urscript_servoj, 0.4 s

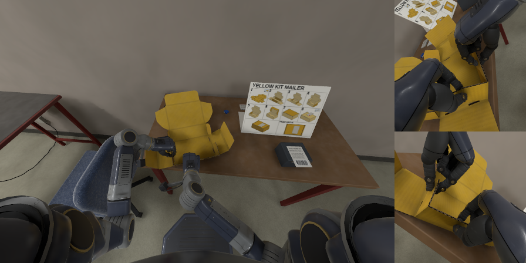R joints 12 -6 -67 102 -55 -62 60, 395 46 54, 39 3 -92, 92 6 39, 0, tips 15 41 122, 17 52 123, 6 45 62, -10 43 56, -22 42 51. L joints 40 15 -35 100 51 -94 -62, 425 128 74, 3 -13 -99, -35 93 -13, 0, tips 15 -42 123, 17 -53 125, 6 -45 63, -10 -42 56, -22 -42 51. Torso joints 611. Base. Head 0 52. Camera 108 1 665, 62 0 -78, 0 -100 0
servoj([0.2055, -0.1104, -1.1683, 1.7728, -0.9583, -1.0779, 1.0414]) # right
rq_move(255) # right
set_thumb([0.015, 0.041, 0.122]) # right
set_index([0.017, 0.052, 0.123]) # right
set_middle([0.006, 0.045, 0.062]) # right
set_ring([-0.010, 0.043, 0.056]) # right
set_little([-0.022, 0.042, 0.051]) # right
servoj([0.6979, 0.2557, -0.6161, 1.7381, 0.8956, -1.6331, -1.0799]) # left
rq_move(255) # left
set_thumb([0.015, -0.042, 0.123]) # left
set_index([0.017, -0.053, 0.125]) # left
set_middle([0.006, -0.045, 0.063]) # left
set_ring([-0.010, -0.042, 0.056]) # left
set_little([-0.022, -0.042, 0.051]) # left
set_torso([0.611])
set_base([0.000, 0.000, 0.0000])
set_head([-0.0011, 0.8994])

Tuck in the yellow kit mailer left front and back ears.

servoj([0.1857, -0.0153, -1.2650, 1.7403, -0.9542, -1.2387, 1.1701]) # right
set_thumb([0.022, 0.069, 0.107]) # right
set_index([0.023, 0.026, 0.107]) # right
set_middle([0.006, 0.045, 0.063]) # right
servoj([0.6795, 0.3027, -0.6211, 1.6909, 0.9396, -1.6568, -1.1183]) # left
set_thumb([0.021, -0.075, 0.104]) # left
set_index([0.024, -0.020, 0.104]) # left
set_ring([-0.011, -0.042, 0.056]) # left
set_base([0.000, 0.000, -0.0001])
